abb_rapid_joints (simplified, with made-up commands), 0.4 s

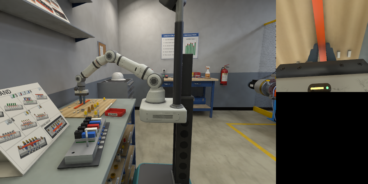R joints 13 57 69 0 55 -104, 723 -149 21, 0 0 -100, 100 2 0, 19. Torso joints 527. Base. Camera 89 1102 347, 9 -98 -18, -100 -9 -2
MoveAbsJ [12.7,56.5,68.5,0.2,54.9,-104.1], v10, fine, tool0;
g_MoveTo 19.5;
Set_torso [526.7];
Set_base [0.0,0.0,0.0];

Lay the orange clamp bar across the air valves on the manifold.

MoveAbsJ [12.8,53.9,68.5,0.3,57.6,-104.2], v80, fine, tool0;
g_MoveTo 8.4;
Set_base [-0.1,0.0,0.0];
